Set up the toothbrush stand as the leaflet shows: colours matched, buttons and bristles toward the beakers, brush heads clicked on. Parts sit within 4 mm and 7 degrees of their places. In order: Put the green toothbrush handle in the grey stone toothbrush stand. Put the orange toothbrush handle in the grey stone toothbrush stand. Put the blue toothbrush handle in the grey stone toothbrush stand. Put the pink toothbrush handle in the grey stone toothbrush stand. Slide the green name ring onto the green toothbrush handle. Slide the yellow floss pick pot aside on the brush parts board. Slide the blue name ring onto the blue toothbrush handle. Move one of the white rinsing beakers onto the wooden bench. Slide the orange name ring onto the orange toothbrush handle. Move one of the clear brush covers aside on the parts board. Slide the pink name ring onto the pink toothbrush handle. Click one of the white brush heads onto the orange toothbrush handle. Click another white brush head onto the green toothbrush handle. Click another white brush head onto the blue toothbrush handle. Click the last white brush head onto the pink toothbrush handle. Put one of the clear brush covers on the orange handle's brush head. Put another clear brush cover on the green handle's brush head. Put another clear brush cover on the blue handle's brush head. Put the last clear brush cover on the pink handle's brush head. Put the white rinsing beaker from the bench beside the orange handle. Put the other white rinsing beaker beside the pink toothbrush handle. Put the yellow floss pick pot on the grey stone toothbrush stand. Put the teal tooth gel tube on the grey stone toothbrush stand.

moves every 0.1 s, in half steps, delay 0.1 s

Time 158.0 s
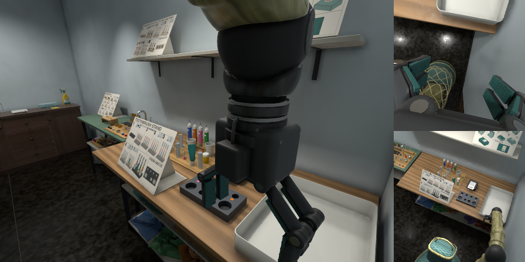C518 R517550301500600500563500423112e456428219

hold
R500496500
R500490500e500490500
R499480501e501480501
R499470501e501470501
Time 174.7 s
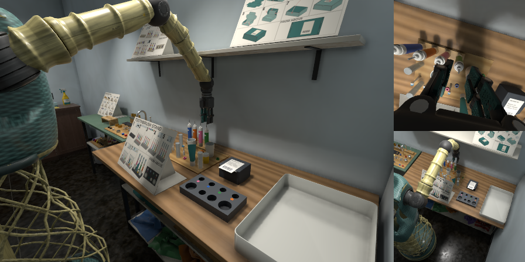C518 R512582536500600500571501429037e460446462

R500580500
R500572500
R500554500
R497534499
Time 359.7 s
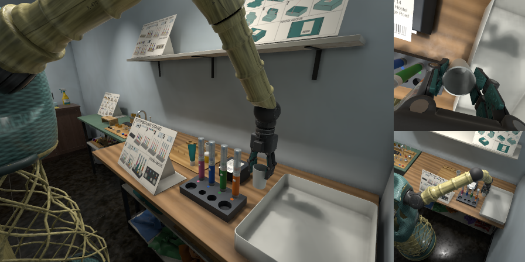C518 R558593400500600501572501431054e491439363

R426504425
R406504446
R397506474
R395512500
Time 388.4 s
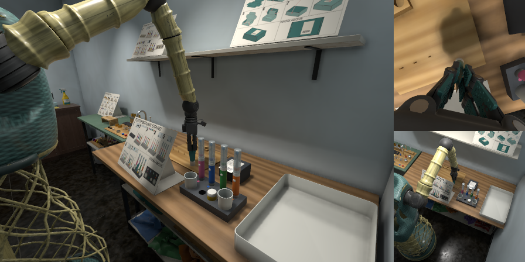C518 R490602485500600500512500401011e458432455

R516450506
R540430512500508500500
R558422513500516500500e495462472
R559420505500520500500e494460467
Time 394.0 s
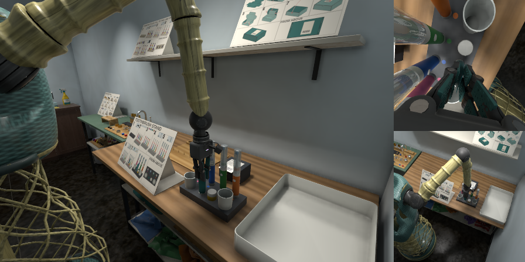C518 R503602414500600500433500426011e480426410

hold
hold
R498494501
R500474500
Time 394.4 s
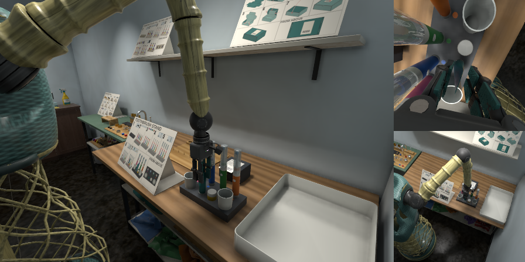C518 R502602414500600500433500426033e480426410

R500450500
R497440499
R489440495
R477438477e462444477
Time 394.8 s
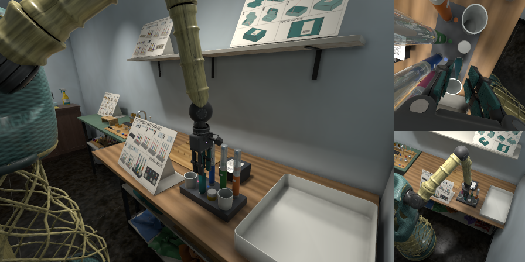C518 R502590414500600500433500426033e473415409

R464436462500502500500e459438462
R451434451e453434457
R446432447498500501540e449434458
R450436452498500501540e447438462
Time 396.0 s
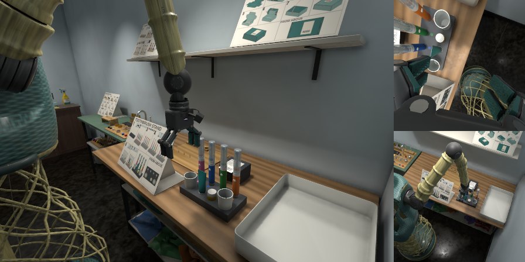C518 R485566396500600500432500427112e454392393

hold
hold
hold
hold
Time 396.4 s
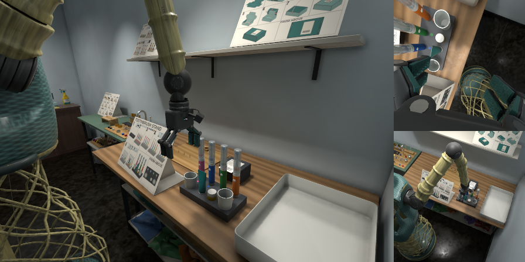C518 R485566396500600500432500427112e454392393

hold
hold
hold
hold
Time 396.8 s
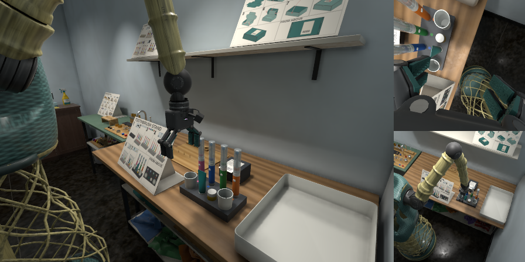C518 R485566396500600500432500427112e454392393

done
